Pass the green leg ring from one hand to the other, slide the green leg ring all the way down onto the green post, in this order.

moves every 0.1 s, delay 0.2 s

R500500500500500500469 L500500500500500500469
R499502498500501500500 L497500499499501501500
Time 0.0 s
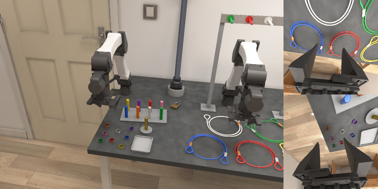C531 R460671499501600499598499480075 L606671470499600499598501482075

R498504494500504500500 L493500496498503503500
R495509486499508501500 L484501492496506507500
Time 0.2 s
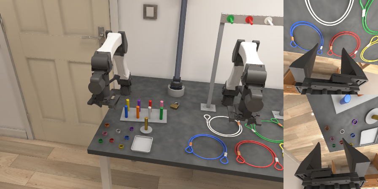C531 R460671499501600499598499480046 L606671470499600499598501481050

R493514476498513501500 L474501487494510511500
R490519468497518502500 L464502481491514516500
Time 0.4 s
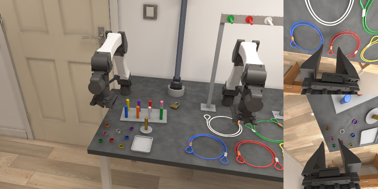C531 R460672498501600499598499478044 L605671470498600499598502480044

R487523462496522502500 L457502477490516519500
R486525459496525503500 L453502474488518521500
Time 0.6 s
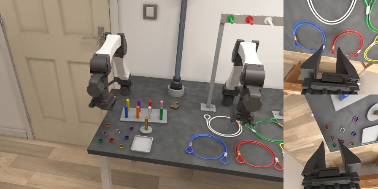C531 R459674495500600499596499472044 L601672468493600496597506476044

R486525459496526503500 L451502473488519522500
R487524459496526503500 L450500474487520522500
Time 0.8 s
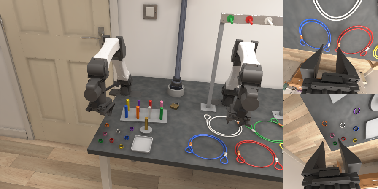C531 R457678489499600498593500463044 L596672466484598493594513468044

R487524460496525503500 L449497475486520522500
R489521466496523503500 L453495479487519521500
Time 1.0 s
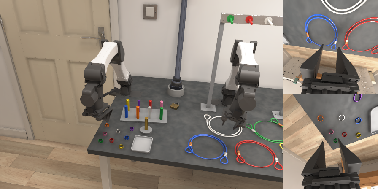C531 R455681483498600496588500453044 L589672463474596490590520460044

R491517473497519502500 L459494482488517518500
R494511482498514502500 L469495486491513514500
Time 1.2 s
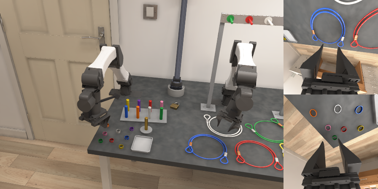C531 R453685478496600495583500444044 L583672460465593487584525451044

hold
R498503494 L488498493496506506500
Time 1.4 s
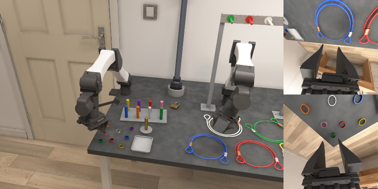C531 R452687475495600494578500438044 L578671458457589486578528445044

hold
hold
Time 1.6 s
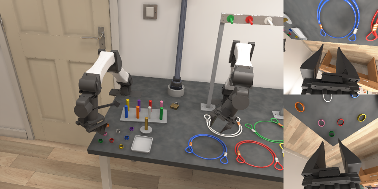C531 R452687473495600493577500436044 L576671457454588485576530442044

hold
hold
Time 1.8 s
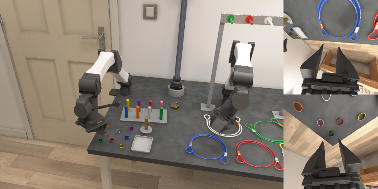C531 R452687473494600493576500435044 L576671457453587485575530441044

R499507495498501501500
R499514490496501501500
R499522489
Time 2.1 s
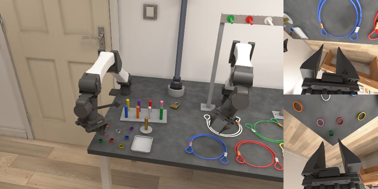C531 R452687473494600493576500435044 L576671457453587485575530441044

R499526488495500501500
R500525491496500501500
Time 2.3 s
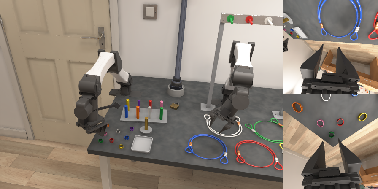C531 R452690473495600493576500435044 L576671457453587485575530441044

R500523494497500501500
R500517496498500501500
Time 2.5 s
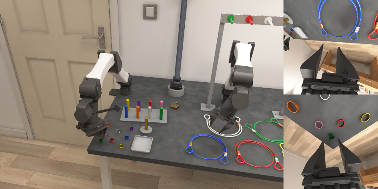C531 R452695473495600493576500435044 L576671457453587485575530441044

R500512497499501500500
R500506497
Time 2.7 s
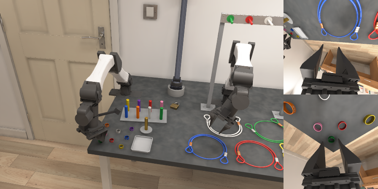C531 R453698473495600493576500435044 L576671457453587485575530441044

R500504498
hold
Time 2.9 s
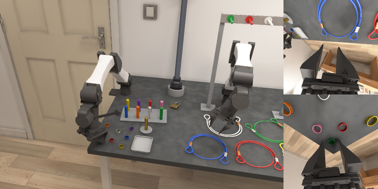C531 R453699472495600493576499435044 L576671457453587485575530441044

hold
hold
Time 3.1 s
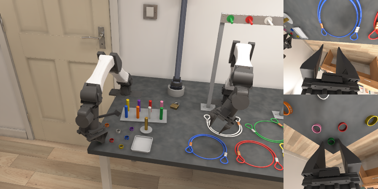C531 R453699473495600493576499435044 L576671457453587485575530441044

hold
hold
R501501497499500500471
